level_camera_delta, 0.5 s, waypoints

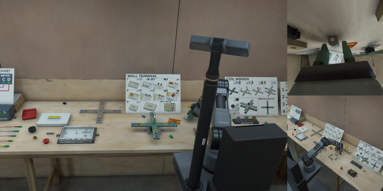R 373 943 1558, -56 82 12, -20 0 -98, 39. Base. Camera 978, 2 45 89, 100 -4 0

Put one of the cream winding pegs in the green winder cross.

R501511500500500500475
